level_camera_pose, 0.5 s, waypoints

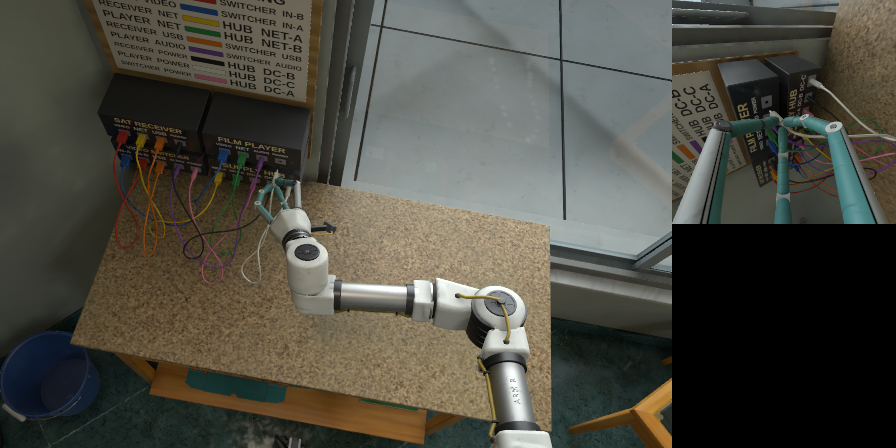R -46 1127 640, -26 47 84, -53 66 -53, 6, tips 0 -15 200, 7 1 199, -6 2 199. Base. Camera 1419, 8 89 44, 100 -8 0
R489782410474547584447566447006t500500500i500500500m500500500 B500500500

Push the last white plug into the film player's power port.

R490780413475556579444558441004t500501500i488498496m512498496
